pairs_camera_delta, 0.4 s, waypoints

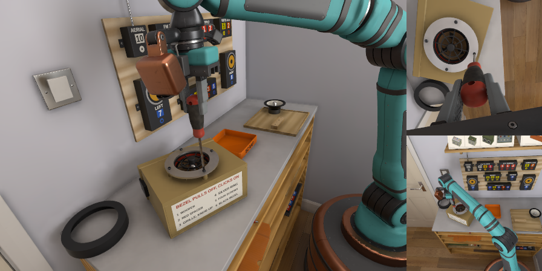R -18 -62 473, 10 88 46, 86 15 -49, 30. Camera 1301, -10 -88 -46

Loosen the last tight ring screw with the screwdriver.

position x=+2 y=+4 z=+2 rotation rx=-6.4 ry=-54.4 rz=-28.4 grip=-9
